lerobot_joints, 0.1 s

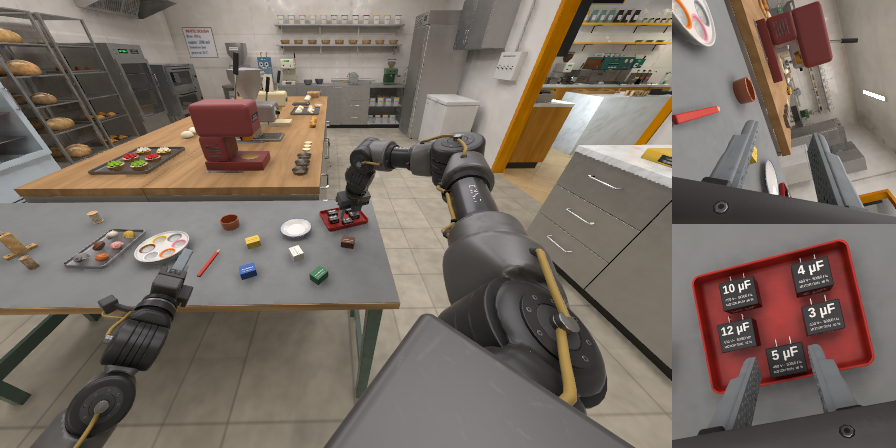R joints 109 64 -121 77 -60 -3 -52, 589 -624 905, 36 -16 -92, -42 -91 0, 44. L joints 46 10 -63 92 10 -28 -80, 669 -95 978, 78 -63 0, -32 -39 87, 46. Torso joints 679. Camera 112 -64 1391, 56 -58 -59, -72 -69 0
{"right_j1.pos": 108.6, "right_j2.pos": 63.7, "right_j3.pos": -120.9, "right_j4.pos": 76.5, "right_j5.pos": -59.7, "right_j6.pos": -3.0, "right_j7.pos": -51.7, "right_grip.pos": 40, "left_j1.pos": 46.1, "left_j2.pos": 9.8, "left_j3.pos": -62.5, "left_j4.pos": 91.9, "left_j5.pos": 9.7, "left_j6.pos": -28.1, "left_j7.pos": -80.1, "left_grip.pos": 42, "t1.pos": 679.4}

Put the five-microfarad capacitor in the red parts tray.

{"right_j1.pos": 115.6, "right_j2.pos": 64.0, "right_j3.pos": -120.1, "right_j4.pos": 77.7, "right_j5.pos": -67.1, "right_j6.pos": -1.9, "right_j7.pos": -51.9, "right_grip.pos": 76, "left_j1.pos": 46.1, "left_j2.pos": 9.8, "left_j3.pos": -62.5, "left_j4.pos": 91.8, "left_j5.pos": 9.7, "left_j6.pos": -28.1, "left_j7.pos": -80.1, "left_grip.pos": 42, "t1.pos": 679.5}
